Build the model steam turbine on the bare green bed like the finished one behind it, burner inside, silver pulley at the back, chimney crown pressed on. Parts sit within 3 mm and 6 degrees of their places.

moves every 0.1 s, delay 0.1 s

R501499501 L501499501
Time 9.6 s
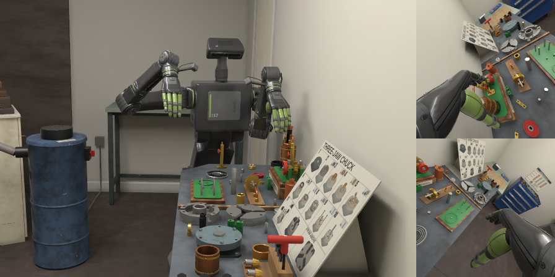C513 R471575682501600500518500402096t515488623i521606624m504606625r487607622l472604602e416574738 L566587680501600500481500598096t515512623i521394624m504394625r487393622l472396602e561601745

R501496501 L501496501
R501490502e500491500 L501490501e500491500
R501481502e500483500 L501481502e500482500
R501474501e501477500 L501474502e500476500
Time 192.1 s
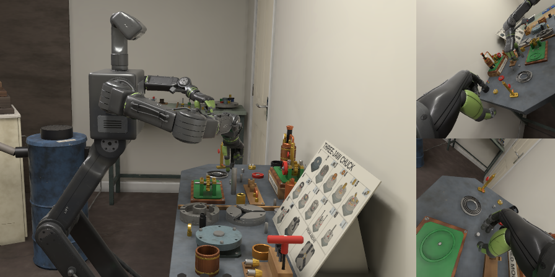C513 R524626672502600500522500598027t515525624i523567625m506566625r490540566l479539559e486571580 L501594764527591470438541567035t515487625i515419626m506457574r490460566l479461560e403558812

R502511503t500501500i500499500m500499500r501500500l500500501
R500507500t500504500i500497500m500498500r500500499l500500499
Rt500499500i500501500m500501500r500500501l500500501
Rt500498500i500502500m500502500l500500501
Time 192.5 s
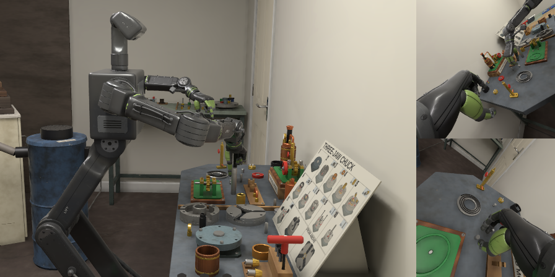C513 R526632675501600500524500597022t515529624i523565625m506565625r491540565l479539559e488574584 L501594764527591470438541567035t515487625i515419626m506457574r490460566l479461560e402558812

Rt500497501i500502500m500502501r500500501
hold
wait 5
R498499499
hold
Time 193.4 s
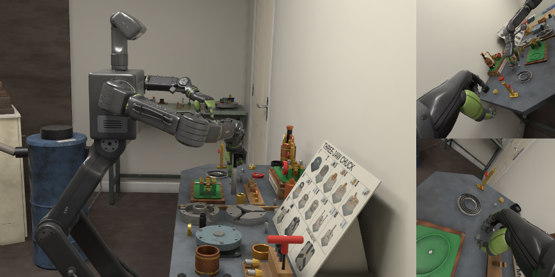C513 R526632675501600500524500597025t515527625i523566625m506567626r490540566l479539560e488574584 L501594764527591470438541567035t515487625i515419626m506457574r490460566l479461560e403558812

hold
hold
R499506499501500500500
R499512499501500501500
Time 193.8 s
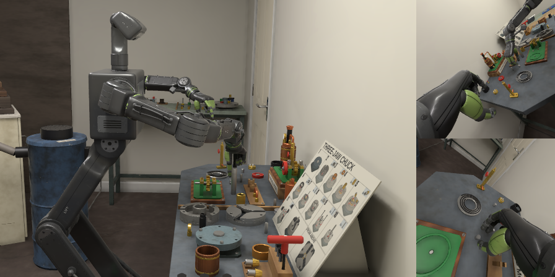C513 R526632675501600500524499597025t515527625i523566625m506567626r490540566l479539560e488574584 L501594764527591470438541567035t515487625i515419626m506457574r490460566l479461560e403558812

R499514499
R499512499e500504502
R498509499e500502501
R499505499e500502501
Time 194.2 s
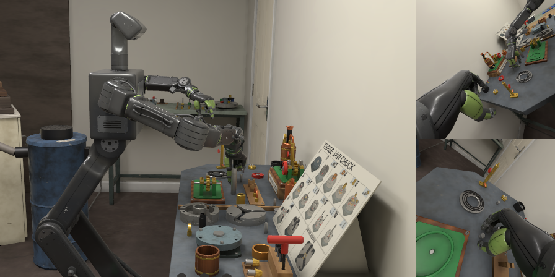C513 R526638675500600501524499597025t515527625i523566625m506567626r490540566l479539560e487577584 L501594764527591470438541567035t515487625i515419626m506457574r490460566l479461560e403558812

R499502499e500502501
hold
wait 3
R500499499t500507500i500496500m500495500
hold
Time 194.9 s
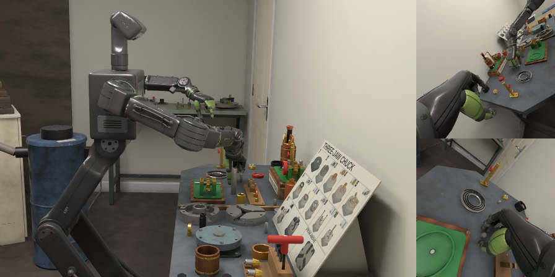C513 R526639675500600501524499597025t515527625i523566625m506567626r490540566l479539560e487577584 L501594764527591470438541567035t515487625i515419626m506457574r490460566l479461560e403558812

R500498500i500496500m500494500
Rt500506500i500495500m500494500
R500499499t500505500m500494500
Rt500505500i500495500m500494500
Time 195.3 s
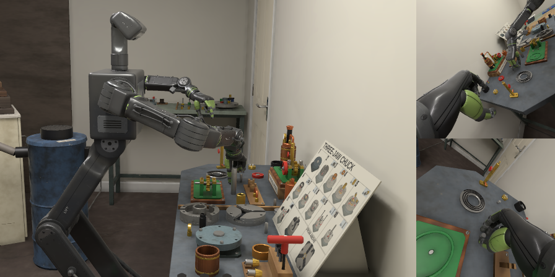C513 R526639675500600501524499597011t515535625i524561625m506559626r490540566l479539560e487577585 L501594764527591470438541567035t515487625i515419626m506457574r490460566l479461560e403558812

Rt500500499i500495500m500499499
Rt500504499i500499500m500498499
Rt500509497i499498499m500496498r500500499l500500498
Ri499499499r500500497l501500497
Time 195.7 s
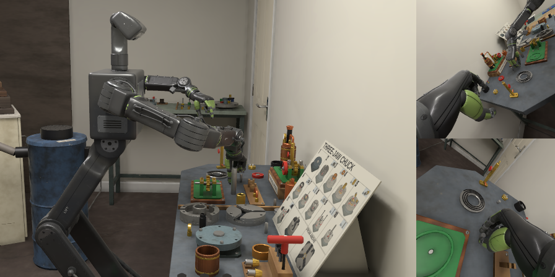C513 R526639675500600501524499597008t515535625i524558626m506558626r490540566l479539560e487577585 L501594764527591470438541567035t515487625i515419626m506457574r490460566l479461560e403558812

Rt500507498
Rr500500497l501500497
Rr500500497
Rl500501498
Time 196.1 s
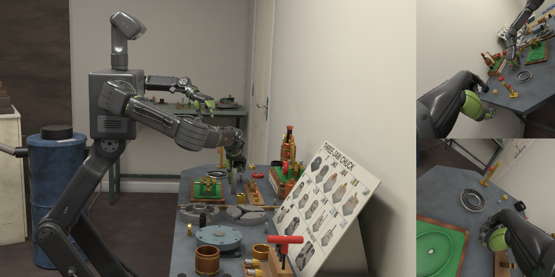C513 R526639675500600501524499597007t515537625i523559626m506558626r490540562l479539556e487577585 L501594764527591470438541567035t515487625i515419626m506457574r490460566l479461560e403558812

hold
Rr499501499l500501499
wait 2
R498489498
R497478495
R493472484
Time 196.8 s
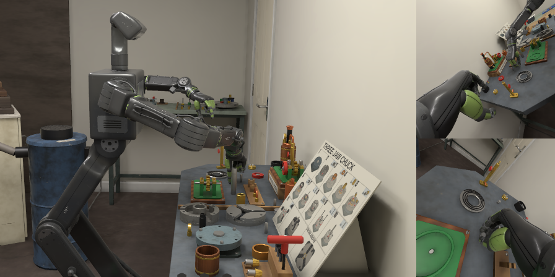C513 R526638675500600501524499597007t515537625i523559626m506558626r490541560l479540554e487577584 L501594764527591470438541567035t515487625i515419626m506457574r490460566l479461560e403558812

R487473471
R483475462e478484468
R481477458i500497499r500501499e473483466
R481479457500501500500t500507498l500500499
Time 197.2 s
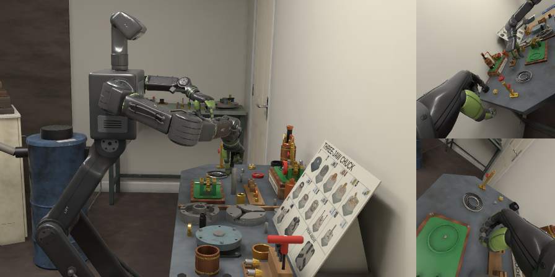C513 R522627664501600501524499597007t515537625i523559626m506558626r490541560l479540554e481570574 L501594764527591470438541567035t515487625i515419626m506457574r490460566l479461560e402558812

R481480457t501508498i500496499m500495498r500501498
R481480458l500501498
R482479458
R483481461r500501499
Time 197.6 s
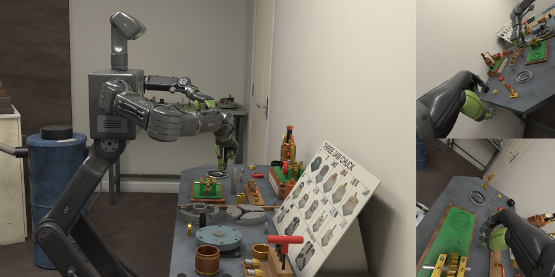C513 R514618646501600501525499597006t516537625i524558626m507557626r490542559l478541553e467565560 L501594764527591470438541567035t515487625i515419626m506457574r490460566l479461560e403558812

R484485466
R489497475
R493508484
R497512492
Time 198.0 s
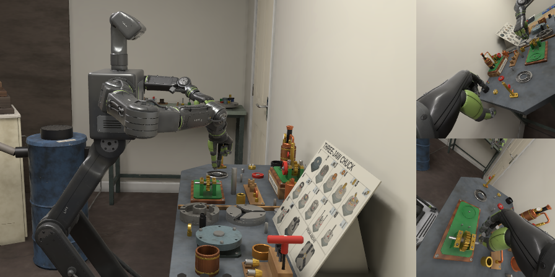C513 R508613631501600501525499597006t516537625i524558626m507557626r490543558l478541552e453562552 L501594764527591470438541567035t515487625i515419626m506457574r490460566l479461560e403558812

R500509497
R500505500
hold
R499500500
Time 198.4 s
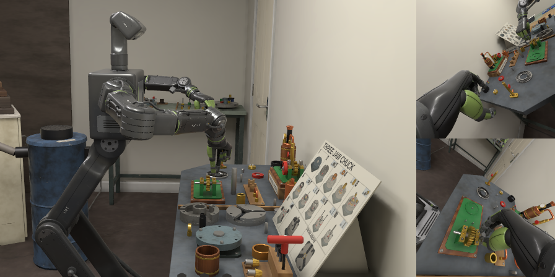C513 R508617629501600500525499597006t516537625i524558626m507557626r490543558l478541552e452562551 L501594764527591470438541567035t515487625i515419626m506457574r490460566l479461560e403558812

hold
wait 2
R500502500
R500506500499500501500
R500507500
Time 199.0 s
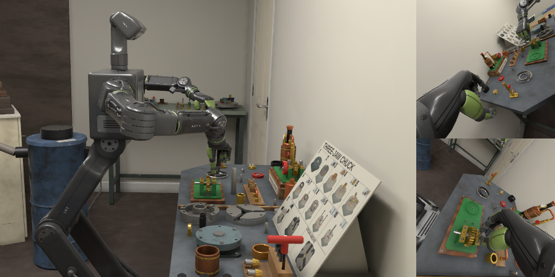C513 R508618629501600500524500597006t516537625i524558626m507557626r490543558l478541552e452563551 L501594764527591470438541567035t515487625i515419626m506457574r490460566l479461560e403558812

R500505500
hold
R499501499
R499500499
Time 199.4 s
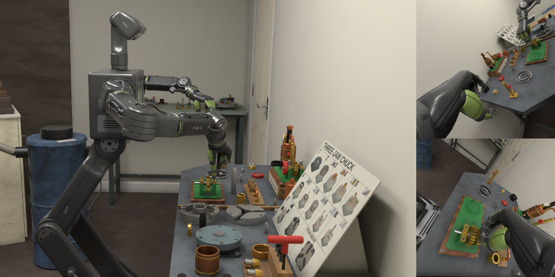C513 R508620629500600500524501597006t516537625i524558626m507557626r490543558l478541552e453563552 L501594764527591470438541567035t515487625i515419626m506457574r490460566l479461560e403558812

hold
hold
hold
R499501500500500499500
R499503500
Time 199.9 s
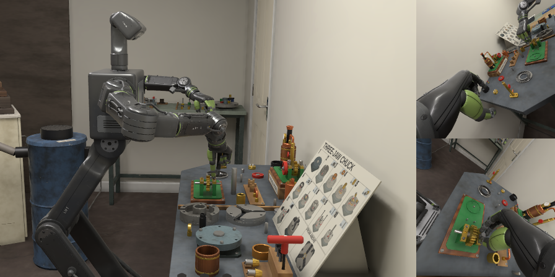C513 R508620629500600499525500597006t516537625i524558626m507557626r490543558l478541552e453564552 L501594764527591470438541567035t515487625i515419626m506457574r490460566l479461560e403558812

R499502499499500499500
hold
Rt500507498m499496498
Rt500505499i499497499m499497499l501499501
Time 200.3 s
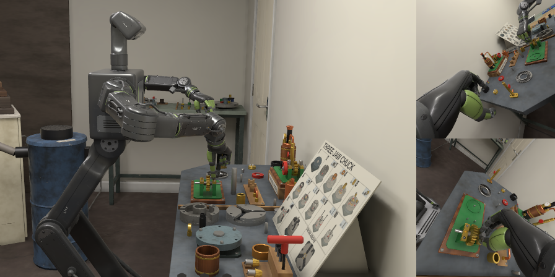C513 R508621629501600499524501597006t516537625i524558626m507557626r490543558l478541552e453564552 L501594764527591470438541567035t515487625i515419626m506457574r490460566l479461560e403558812

Rr500499501
Rt500506498
Rr500499501l500500501
hold
hold
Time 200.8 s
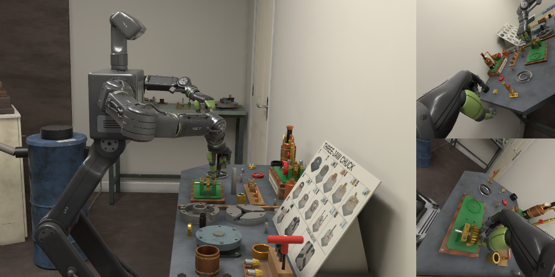C513 R508621629501600499524501597006t516537625i524558626m506557626r490541559l479540553e453564552 L501594764527591470438541567035t515487625i515419626m506457574r490460566l479461560e403558812

hold
R500500500
R500501500
hold
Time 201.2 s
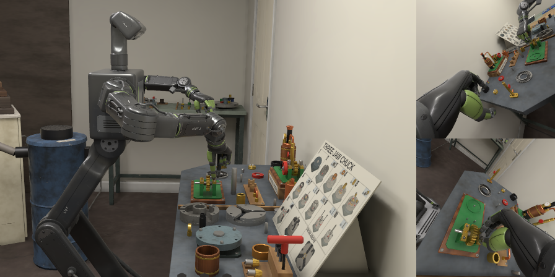C513 R508621629501600499524501597006t516536625i524558625m506557626r490541559l478541554e453564552 L501594764527591470438541567035t515487625i515419626m506457574r490460566l479461560e403558812

hold
Rt500505499i499498499m500498499
Rt500502500i500499500m500499500
Rt500499500i500501500m500501500
Rt500497500i500503500m500504500
Rt500495500i500505500m500506500
R499498500t500492500i500508500m500509500r500500502l500499502
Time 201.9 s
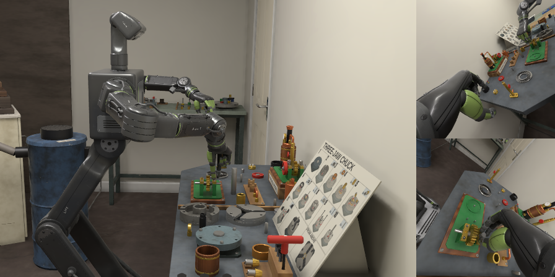C513 R508621629501600499525501597009t516535625i524560626m506558626r490541559l478541554e453564552 L501594764527591470438541567035t515487625i515419626m506457574r490460566l479461560e403558812

R499492500t500495500i500504500m500505500r500500503l500499504
R499486500r500500504
R499485499i500499500l501499504
R499486499r500500502l501500502
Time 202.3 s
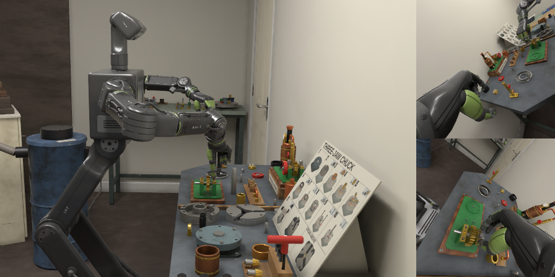C513 R508618629501600499525501597022t516529625i524566625m506565626r490541562l478539557e453563552 L501594764527591470438541567035t515487625i515419626m506457574r490460566l479461560e403558812

R499489500r500500502
R499493500l500500501
R499496499
R500498499r500499501
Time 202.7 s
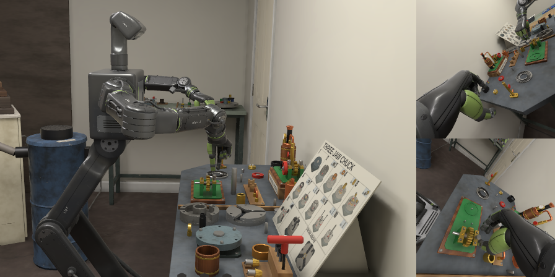C513 R508614629501600498524501597022t516528625i524565625m506565626r490541565l479539559e452562552 L501594764527591470438541567035t515487625i515419626m506457574r490460566l479461560e403558812

hold
Rr500499501
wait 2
R499488502t499498500i500502500m501501500e502492500
R501479506e505491501
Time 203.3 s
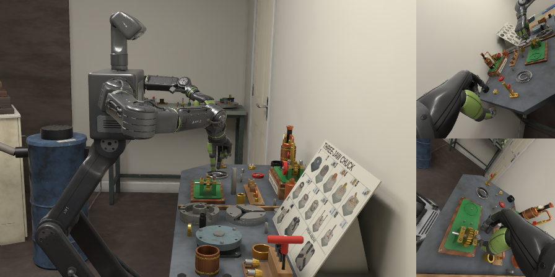C513 R508614629501600499525501597022t516528625i524565625m506565626r490540566l478539560e452562552 L501594764527591470438541567035t515487625i515419626m506457574r490460566l479461560e403558812

R508484521
R515496536
R519505546
R520510548
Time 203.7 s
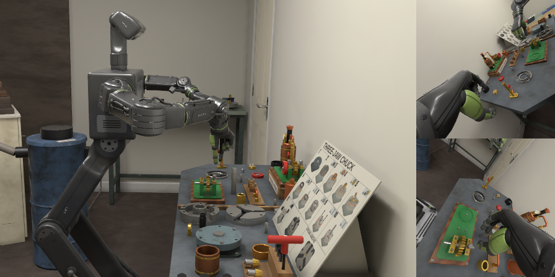C513 R511608638501600499524501597025t515526625i524567625m507566626r490540566l478539560e461561556 L501594764527591470438541567035t515487625i515419626m506457574r490460566l479461560e403558812

R519512548501500500500e541505531
R518511547
R518510547
R519511548
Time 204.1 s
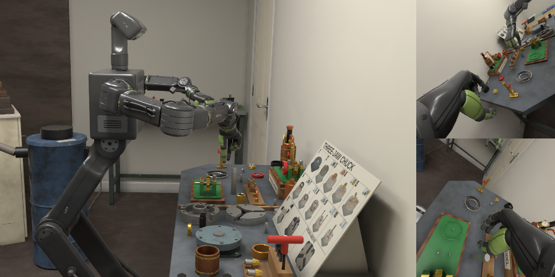C513 R520613659500600499524501597025t515526625i524567625m507566626r490540566l478539560e479563569 L501594764527591470438540567035t515487625i515419626m506457574r490460566l479461560e403558812

R519511547
R519511547
R519511547e524506546
R519511547e521505548
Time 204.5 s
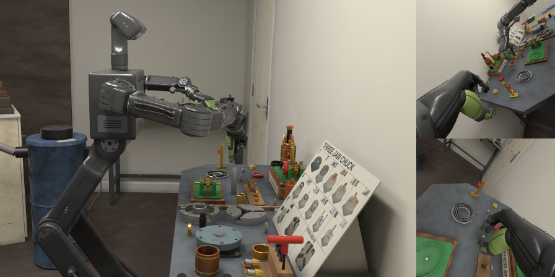C513 R528618680500600499524501597025t515526625i524567625m507566626r490540566l478539560e492567588 L501594764527591470438541567035t515487625i515419626m506457574r490460566l479461560e403558812

R520510547e517506549
R519510546501500499500e513508550
R518510544e509507549
R516509539
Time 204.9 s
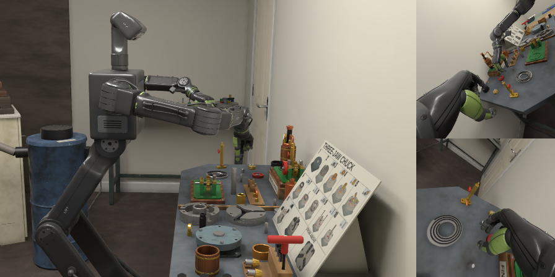C513 R535623702500600500524500597025t515526625i524567625m507566626r490540566l478539560e499570609 L501594764527591470438541567035t515487625i515419626m506457574r490460566l479461560e402558812

R512511530
R508513520501500499500
R504512509
R501509501
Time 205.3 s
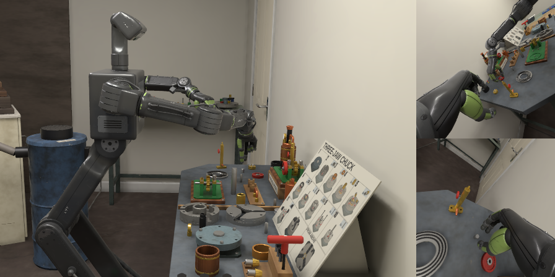C513 R541629716500600500524500597025t515526625i524567625m507566626r490540566l478539560e500573626 L501594764527591470438541567035t515487625i515419626m506457574r490460566l479461560e402558812

R500505498
hold
hold
hold
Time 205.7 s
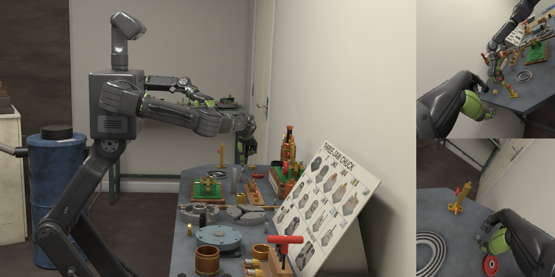C513 R541632717500600501524499597025t515526625i524567625m507566626r490540566l478539560e499575627 L501594764527591470438541567035t515487625i515419626m506457574r490460566l479461560e402558812

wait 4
R499498498
hold
R499498499
hold
hold
R498505499
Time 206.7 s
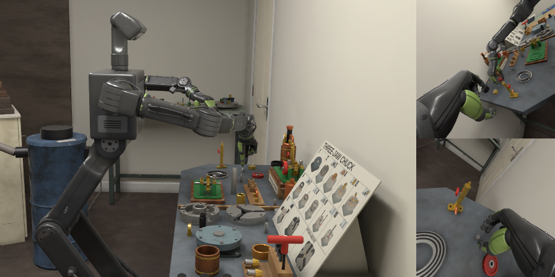C513 R541632716500600501524499597025t515526625i524567625m507566626r490540566l478539560e499575627 L501594764527591470438541567035t515487625i515419626m506457574r490460566l479461560e402558812

R498511499
R498514499
R499512499
R499509499
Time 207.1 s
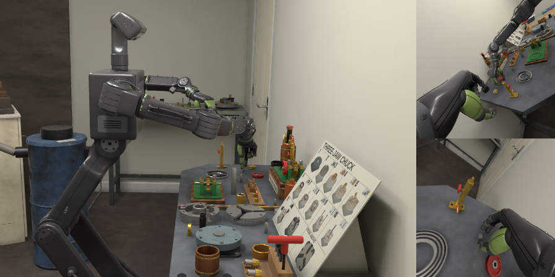C513 R541636716500600501524499597025t515526625i524567625m507566626r490540566l478539560e499577627 L501594764527591470438541567035t515487625i515419626m506457574r490460566l479461560e402558812

R499505499
hold
R499500499
R499499499
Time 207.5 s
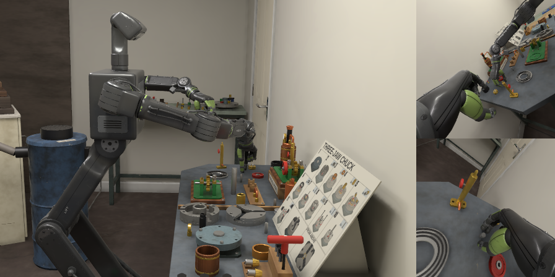C513 R541639716500600501524499597025t515526625i524567625m507566626r490540566l478539560e498579628 L501594764527591470438541567035t515487625i515419626m506457574r490460566l479461560e402558812

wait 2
Rt500508500i500495500m500494500
hold
Ri500494500m500494500
Rt500507499i500494500m500494499
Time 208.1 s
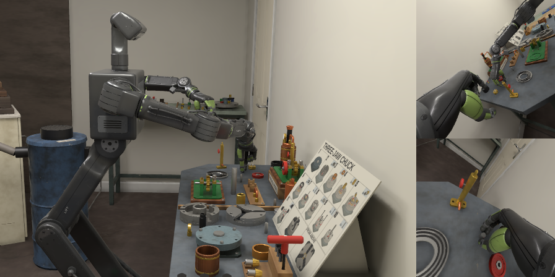C513 R541639716500600501524499597014t515533625i524563626m507561626r490540566l478539560e498579628 L501594764527591470438541567035t515487625i515419626m506457574r490460566l479461560e402558812

Rt500506500i500494500m500494500
Rt500506500i500494500m499494500
Rt500502499i499498499m499498499
Rt501507497i499497499m499497498r500500499l501500499
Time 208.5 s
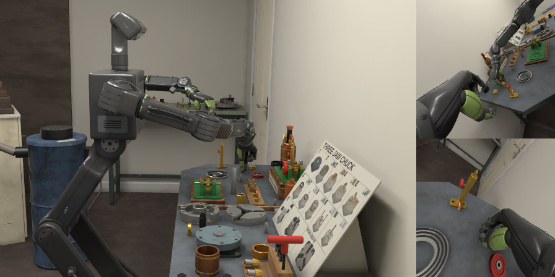C513 R541639716500600501524499597007t515535626i524557626m506557627r490540566l478539560e498579628 L501594764527591470438541567035t515487625i515419626m506457574r490460566l479461560e402558812

Rt501510496i499497498m500497497r500500497l501500497
Ri499496499m500496498
Rt500508498r500500497
Rt500506499r500500497l500500497
